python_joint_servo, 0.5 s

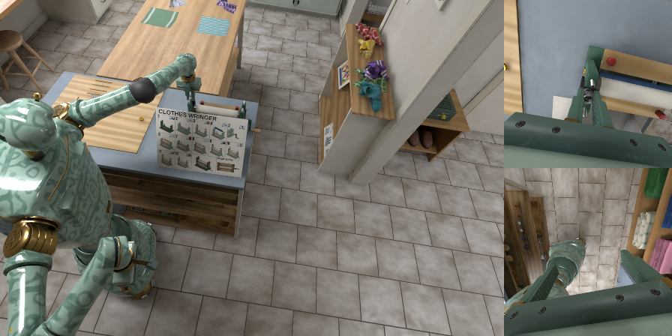R joints 123 76 -92 128 158 -132 103, 341 -332 273, 0 0 -100, 0 -100 0, 110. L joints 118 3 115 69 -93 -90 39, 510 521 186, 0 -1 -100, 97 -25 0, 15. Torso joints 335. Base. Camera 599 -567 1219, 14 53 -84, 99 -12 9
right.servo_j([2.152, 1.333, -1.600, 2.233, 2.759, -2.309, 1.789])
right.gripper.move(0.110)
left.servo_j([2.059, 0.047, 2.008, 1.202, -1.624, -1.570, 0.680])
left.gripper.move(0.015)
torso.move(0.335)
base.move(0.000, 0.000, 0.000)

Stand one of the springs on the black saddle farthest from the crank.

left.servo_j([2.036, 0.043, 2.010, 1.203, -1.618, -1.555, 0.683])
left.gripper.move(0.000)
